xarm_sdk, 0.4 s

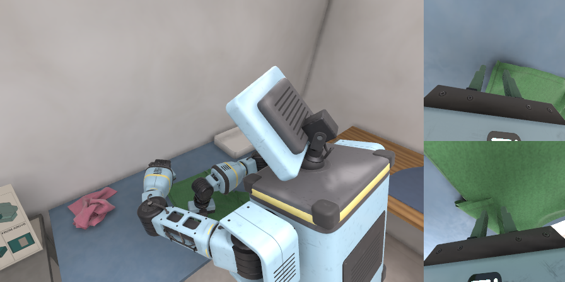R 384 168 40, 0 6 -100, -39 -92 -5, 29. L 663 202 39, 28 -10 -96, -1 -100 10, 38. Base. Camera -112 508 911, 64 -51 -57, -61 -79 2
right.set_servo_cartesian([384.1, 168.0, 39.9, -177.1, 1.4, -22.8])
right.set_gripper_position(227)
left.set_servo_cartesian([663.5, 202.5, 39.0, 174.3, -16.1, 0.9])
left.set_gripper_position(292)
base.move(0.0, 0.0, 0.0)

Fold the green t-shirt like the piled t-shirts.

right.set_servo_cartesian([383.7, 167.8, 20.5, -177.6, 0.8, -22.8])
left.set_servo_cartesian([663.3, 202.3, 18.1, 174.9, -16.2, 0.7])
base.move(-0.1, 0.1, 0.0)
